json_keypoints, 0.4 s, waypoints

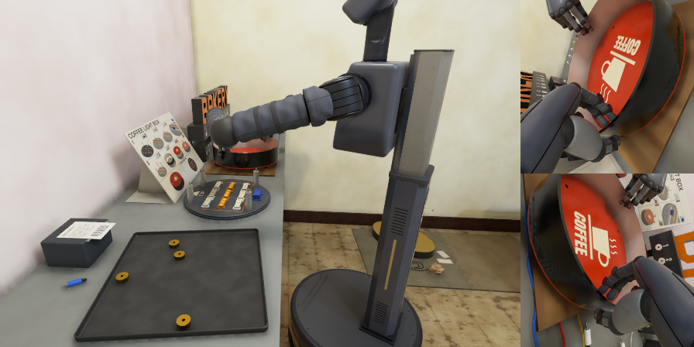R 613 -256 93, 37 -8 -92, 28 96 2, 20, tips 15 29 125, 24 65 125, 6 64 125, -10 40 66, -21 39 59. L 645 57 93, 38 1 -93, -7 100 -1, 20, tips 15 -29 124, 24 -64 126, 6 -64 125, -10 -40 66, -21 -39 60. Base. Camera -214 1023 504, 52 -77 -37, -83 -56 0
{"right": {"points": [568.2, -245.9, 203.6, 607.2, -275.0, 92.1, 618.2, -236.7, 93.1], "thumb": [15.4, 29.5, 124.5], "index": [23.8, 64.6, 125.3], "middle": [6.0, 64.0, 125.2], "ring": [-10.1, 39.8, 66.2], "little": [-21.0, 39.3, 59.2]}, "left": {"points": [600.0, 55.0, 203.9, 644.0, 76.4, 92.6, 646.5, 36.8, 93.1], "thumb": [14.9, -29.4, 124.4], "index": [23.9, -64.1, 125.8], "middle": [5.9, -64.0, 125.4], "ring": [-10.3, -40.5, 66.3], "little": [-21.2, -39.1, 59.8]}, "base": [0.0, 0.0, 0.000]}

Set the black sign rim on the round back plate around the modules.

{"right": {"points": [568.2, -246.1, 202.0, 608.7, -270.9, 90.7, 617.1, -241.4, 91.5], "thumb": [15.4, 34.5, 124.5], "index": [23.8, 59.6, 125.3], "middle": [6.0, 59.0, 125.2], "ring": [-10.2, 39.8, 65.9], "little": [-21.0, 39.0, 59.7]}, "left": {"points": [600.1, 54.9, 202.7, 644.4, 71.4, 91.4, 646.4, 41.6, 91.8], "thumb": [14.9, -34.4, 124.4], "index": [23.9, -58.1, 125.8], "middle": [5.9, -59.0, 125.4], "little": [-20.8, -39.1, 59.9]}}
